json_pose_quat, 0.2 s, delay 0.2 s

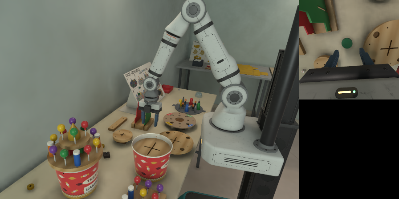R 441 -4 94, 0 0 -100, -99 17 0, 60. Base. Camera 235 964 642, 20 -90 -39, -97 -23 4
{"arm": {"position": [0.441, -0.004, 0.094], "rotation": [0.000, 0.645, -0.765, 0.000], "gripper": 0.060}, "base": [0.000, 0.000, 0.000]}

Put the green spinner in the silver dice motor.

{"arm": {"position": [0.442, -0.004, 0.085]}}
